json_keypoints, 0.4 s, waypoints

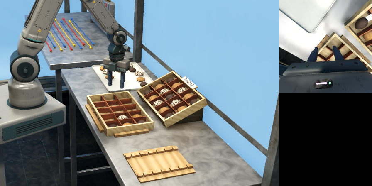R 437 -117 937, 1 0 -100, 42 -91 1, 49. Base. Camera -678 -1529 1706, 61 68 -41, 76 -65 4
{"arm": {"points": [436.6, -116.7, 1056.9, 422.8, -85.8, 936.7, 451.7, -148.8, 937.2]}, "base": [0.0, 0.0, 0.000]}

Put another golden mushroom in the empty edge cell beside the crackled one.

{"arm": {"points": [520.6, 27.3, 1049.9, 507.0, 58.6, 929.7, 535.9, -4.4, 930.0]}}
